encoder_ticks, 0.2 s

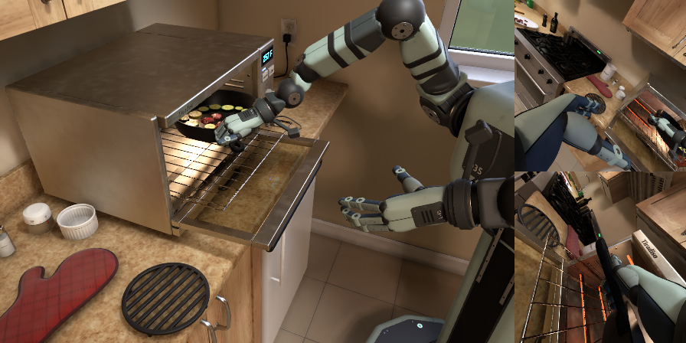R joints 143 -6 -35 108 -33 23 -17, 599 -345 1099, 38 -20 -90, 92 15 36, 0, tips 38 92 57, 19 42 69, 4 38 73, -9 38 78. L joints 146 56 53 119 20 -10 34, 498 76 1251, 0 -96 -27, -94 -9 32, 81, tips 13 10 103, 18 -89 104, 3 -89 105, -11 -90 102. Torso joints 766. Camera 832 470 1621, -29 -77 -57, -93 36 -1
3670,1981,1644,3280,1673,2305,1851,0,38,92,57,19,42,69,4,38,73,-9,38,78,3705,2689,2650,3399,2271,1931,2435,81,13,10,103,18,-89,104,3,-89,105,-11,-90,102,766

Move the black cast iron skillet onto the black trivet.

3684,1931,1648,3297,1720,2296,1846,0,55,80,67,19,42,64,4,41,62,-10,38,64,3708,2696,2649,3404,2272,1932,2433,81,13,10,103,18,-89,104,3,-89,105,-11,-90,102,767
